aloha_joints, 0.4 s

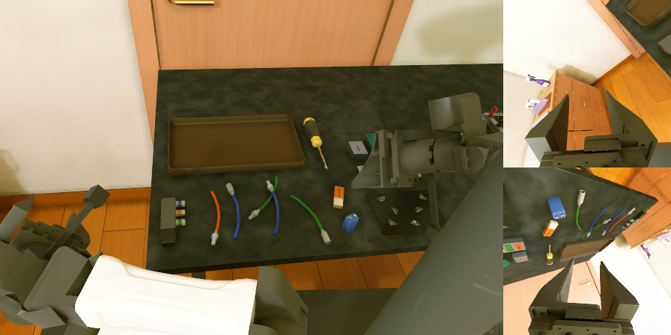R joints 17 -21 138 18 65 13, 325 -135 165, 50 60 -63, -40 80 45, 47. L joints -77 -71 165 34 44 102, 243 414 201, 83 38 -42, -2 -72 -69, 66. Camera -144 144 701, 69 -8 -72, -5 -100 6
[-1.347, -1.246, 2.871, 0.594, 0.765, 1.775, 0.88, 0.293, -0.374, 2.404, 0.308, 1.130, 0.219, 0.63]

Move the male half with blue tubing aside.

[-1.279, -1.186, 2.869, 0.595, 0.709, 1.522, 0.81, 0.506, 0.014, 2.066, 0.375, 1.408, 0.272, 0.42]
